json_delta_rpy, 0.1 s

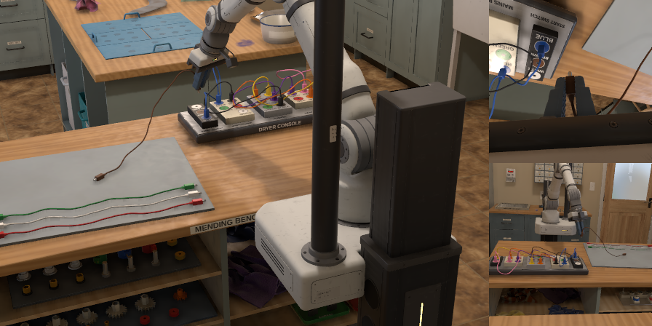R 743 147 187, 38 20 -90, -46 89 0, 11. Base. Camera -1238 728 937, 85 -30 -44, -35 -94 -2

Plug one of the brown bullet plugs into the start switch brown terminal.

{"arm": {"position": {"x": 12.8, "y": -5.0, "z": -5.0}, "rotation": {"roll": 1.1, "pitch": -1.7, "yaw": -1.8}, "grip": 0.00}}
